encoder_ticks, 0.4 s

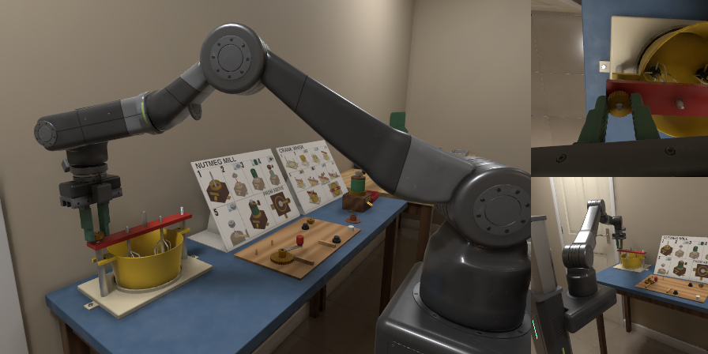R joints -28 68 33 0 80 -161, 734 280 166, 0 0 -100, 15 -99 0, 25. Torso joints 496. Base. Camera 33 582 434, 60 -77 -21, -79 -61 0
1734,2819,2419,2051,2954,216,25,496,0,0,2048

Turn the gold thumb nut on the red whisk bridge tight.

1735,2817,2422,2050,2950,813,0,495,0,0,2048
